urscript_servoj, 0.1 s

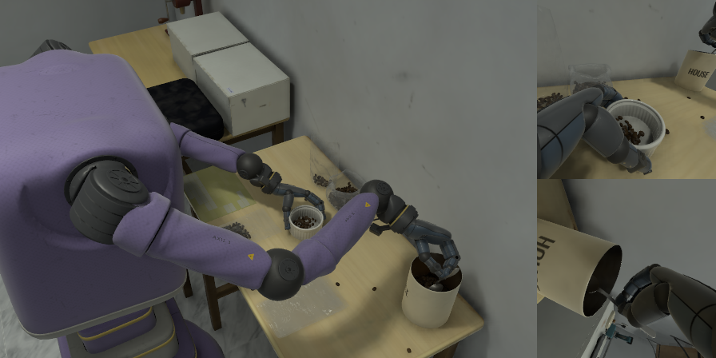R joints 58 32 -49 66 -14 -88 14, 627 -484 171, -23 -85 -47, 97 -26 -1, 0, tips 18 37 103, 26 43 104, 7 43 104. L joints 42 6 -62 70 30 -28 65, 527 -106 29, -8 -73 -68, -99 11 0, 82, tips 17 9 104, 26 -88 107, 7 -88 107. Torso joints 332. Camera 36 -916 1020, 32 67 -67, 89 -46 -3
servoj([1.0197, 0.5580, -0.8601, 1.1535, -0.2375, -1.5308, 0.2469]) # right
rq_move(255) # right
set_thumb([0.018, 0.037, 0.103]) # right
set_index([0.026, 0.043, 0.104]) # right
set_middle([0.007, 0.043, 0.104]) # right
servoj([0.7336, 0.1032, -1.0833, 1.2234, 0.5273, -0.4858, 1.1317]) # left
rq_move(3) # left
set_thumb([0.017, 0.009, 0.104]) # left
set_index([0.026, -0.088, 0.107]) # left
set_middle([0.007, -0.088, 0.107]) # left
set_torso([0.332])

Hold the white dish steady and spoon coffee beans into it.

servoj([0.9951, 0.5387, -0.8992, 1.1154, -0.2934, -1.4869, 0.2792]) # right
set_thumb([0.021, 0.060, 0.090]) # right
set_index([0.026, 0.027, 0.094]) # right
set_middle([0.007, 0.036, 0.100]) # right
servoj([0.7353, 0.1010, -1.0863, 1.2185, 0.5307, -0.4934, 1.1313]) # left
rq_move(50) # left
set_thumb([0.017, -0.006, 0.106]) # left
set_index([0.026, -0.056, 0.105]) # left
set_middle([0.007, -0.067, 0.108]) # left
